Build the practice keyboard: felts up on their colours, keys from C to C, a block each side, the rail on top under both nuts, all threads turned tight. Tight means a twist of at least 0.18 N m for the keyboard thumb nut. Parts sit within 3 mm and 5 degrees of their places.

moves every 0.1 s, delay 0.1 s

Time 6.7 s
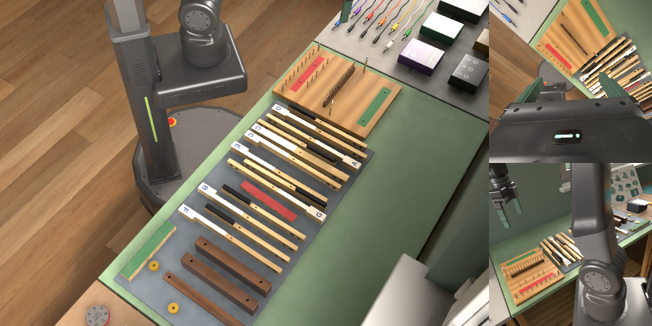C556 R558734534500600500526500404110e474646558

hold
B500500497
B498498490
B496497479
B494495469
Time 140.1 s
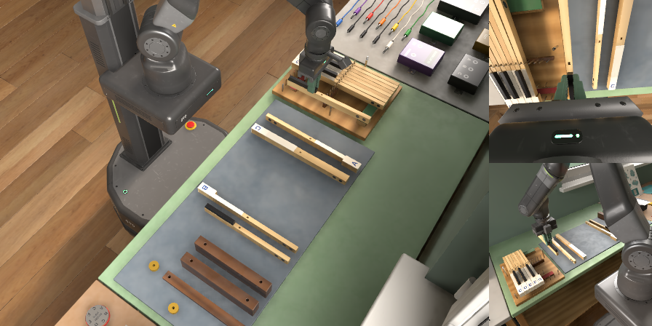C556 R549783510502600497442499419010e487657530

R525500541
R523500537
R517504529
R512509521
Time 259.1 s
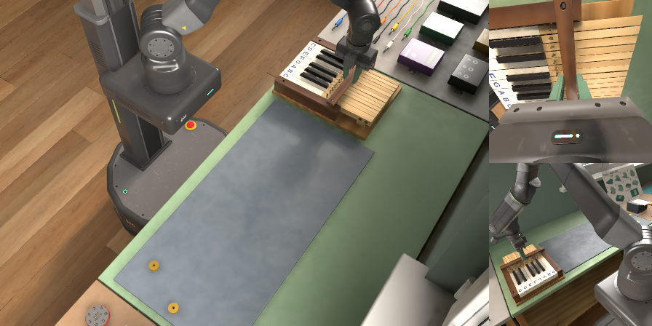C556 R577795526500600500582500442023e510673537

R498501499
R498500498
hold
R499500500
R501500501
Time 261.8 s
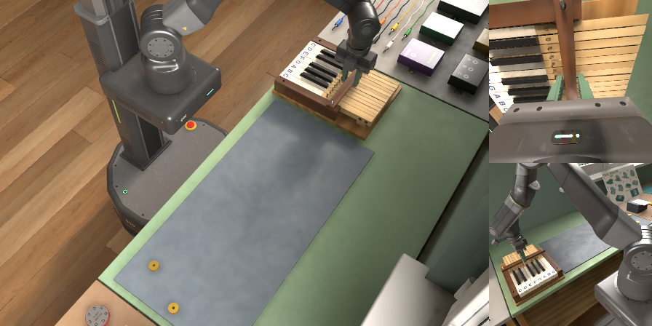C556 R577798526500600500582500442028e512675537

hold
R497488499
R495477496
R487478487500502500500
R478486478500504500500
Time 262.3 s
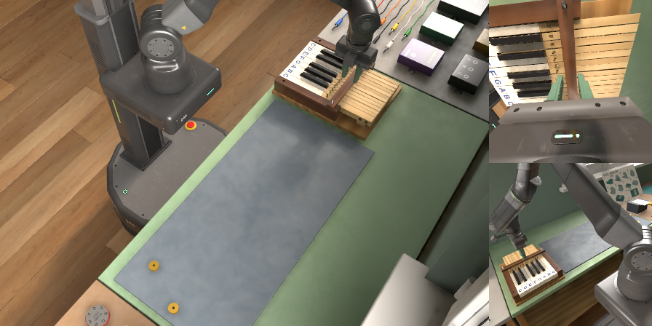C556 R575791523500600500581500441028e507670535

R471493470500509500500
R465497464500515500505
R463499462500517500500
R463499462499517500500
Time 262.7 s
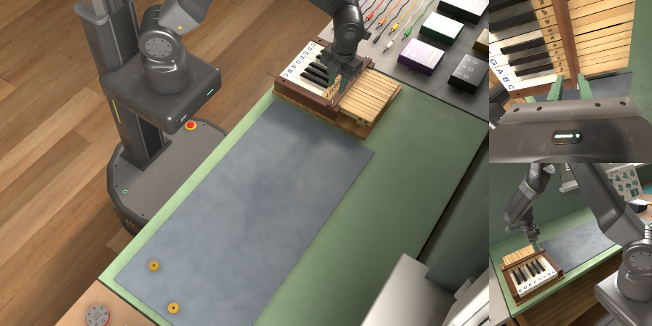C556 R561790508500600500568500427028e499664528

R463499462499517500500
R463499463500517500500
R463499463500517500500
R463499462499517500500
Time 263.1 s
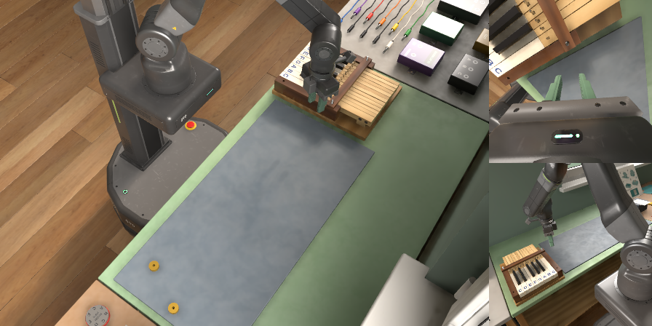C556 R544790491501600500546500411033e492660520

R463500462499517501500
R463500463500517501500
R463499463500517500500
R463499462499517500500
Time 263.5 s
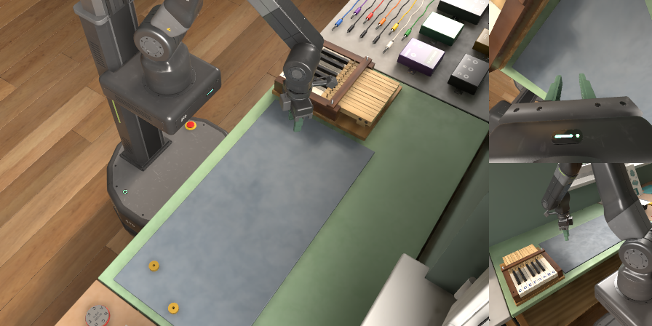C556 R528790474500600500521500402033e485658511

R464499462499517500500
R464500463500517500500
R464500463500517501500
R463499462499517501500
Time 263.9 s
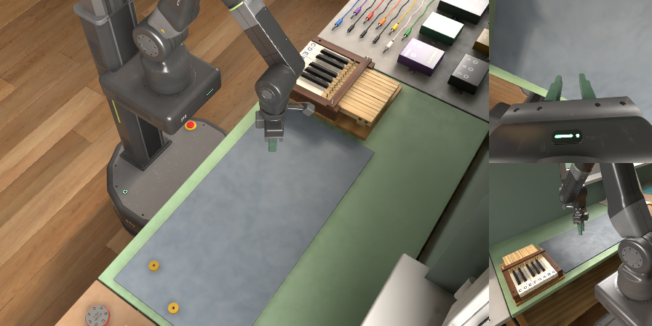C556 R512790457500600500494500400033e478657502

R464499462499517501500
R464499462499517500500
R464500462499517500500
R464500463500517501500
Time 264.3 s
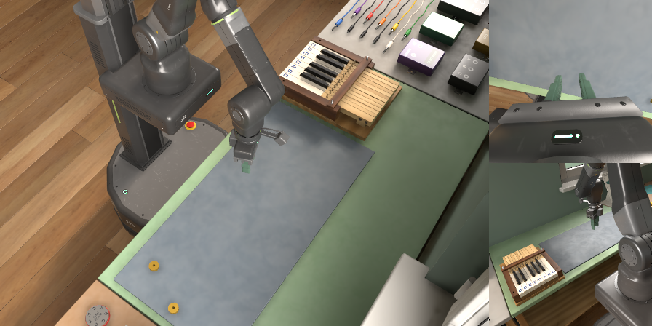C556 R498790442501600500471500404033e473658495

R464499463500517501500
R464499463499517500500
R464499463499517500500
R464500463500516501500
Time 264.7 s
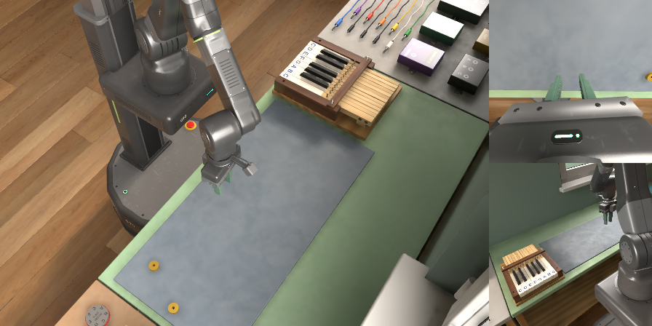C556 R479790423500600500444500417033e465661483

R464500462500517501500
R464499463499517501500
R464499464499517500500
R464499464499516500500
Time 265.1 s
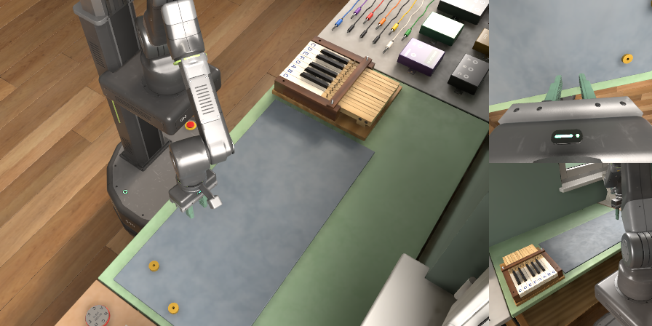C556 R463790406500600500425500434033e459666472

R464499463500514501500
R465499464500511501500
R467500467
R471501471499501500500
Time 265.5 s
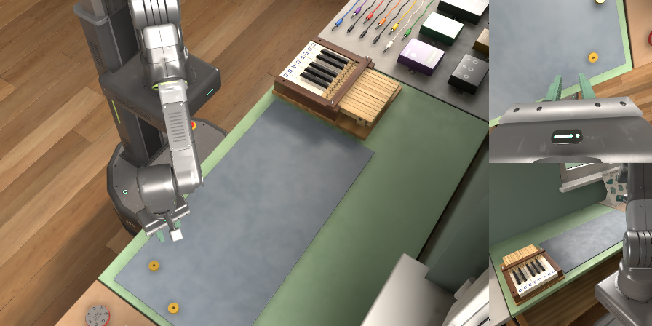C556 R448790390499600501415500447033e451672462

R478506477
R484511484
R491518492
R496522497
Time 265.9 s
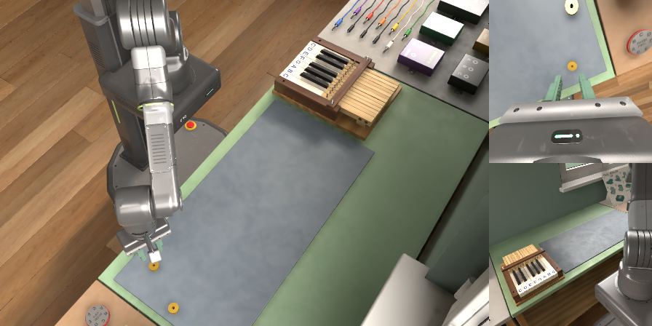C556 R440795382500600500415500447033e448679454

R499522500
R499519501
R500510501
R500503501
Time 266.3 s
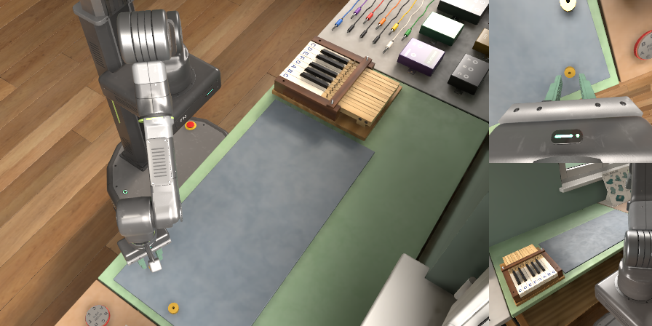C556 R440803382499600500415500447033e448683451

R500499501
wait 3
R500499502
R501499502
R501498502
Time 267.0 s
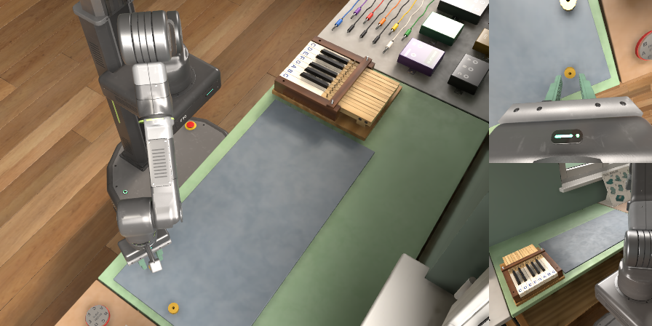C556 R440803382499600500415500447033e448683451

hold
hold
hold
R500507501
R500515501
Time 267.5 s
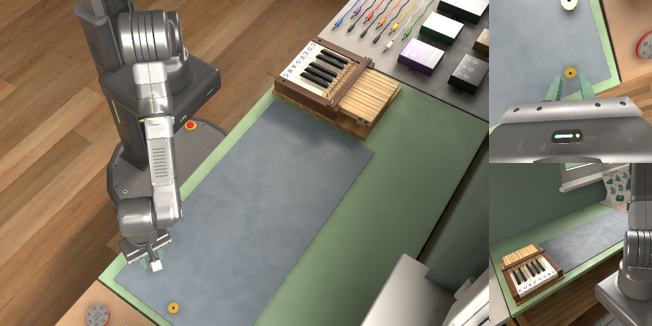C556 R440804382499600500415499447033e449683450

R500515501
R499511501
R499509501
R500508501
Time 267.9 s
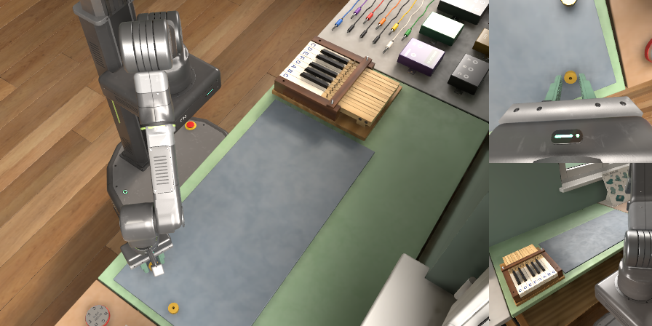C556 R440811382499600500415500447033e449687448

R500505501
hold
hold
R500499501500500500467
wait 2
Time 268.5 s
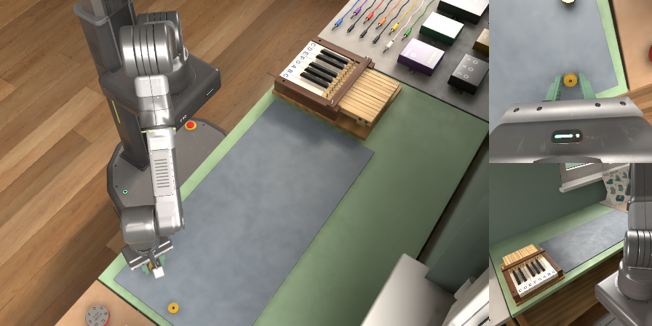C556 R440812382499600500415500447033e449688447

hold
hold
hold
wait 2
R500486501
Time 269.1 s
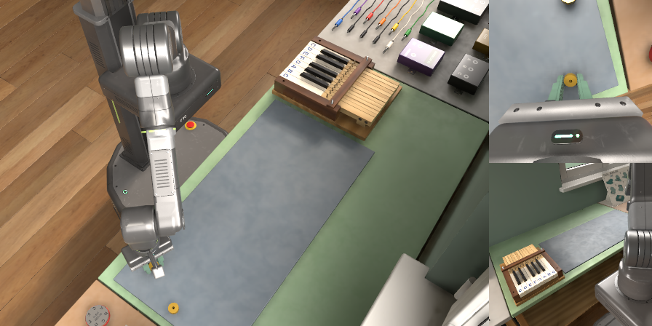C556 R440812382499600500415500447025e449688447

R500473501
R500465502
R501463502
R504463506
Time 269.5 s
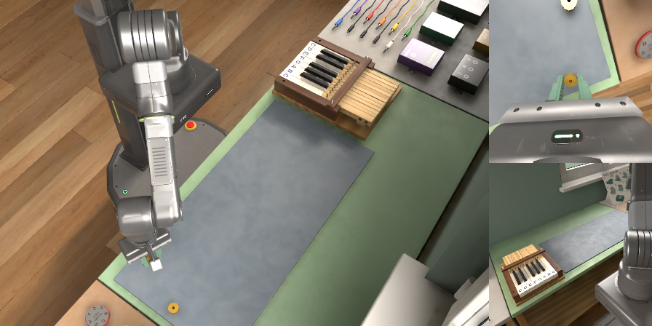C556 R440800382499600500415499447025e448682451

R510468512500499500500
R519478521500494500500
R526488530500488500500
R531495535500482500500
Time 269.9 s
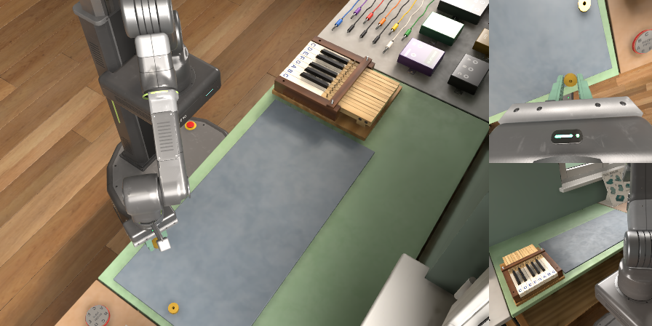C556 R448788391499600500421499439025e452671463

R534498538500477500500
R535499540500474500500
R536499540501474499500
R536499540501475499500
